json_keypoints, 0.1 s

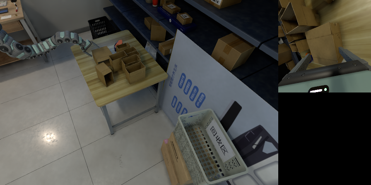R 785 46 910, 57 4 -82, -82 -5 -57, 110. Base. Camera 647 -1408 2024, 25 55 -80, 91 -41 0
{"arm": {"points": [716.0, 41.7, 1008.1, 837.9, 49.5, 947.2, 731.7, 42.4, 872.6]}, "base": [0.0, 0.0, 0.000]}

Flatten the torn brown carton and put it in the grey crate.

{"arm": {"points": [716.0, 41.7, 1003.1, 837.9, 49.5, 942.2, 731.7, 42.4, 867.5]}, "base": [0.1, -0.1, 0.000]}
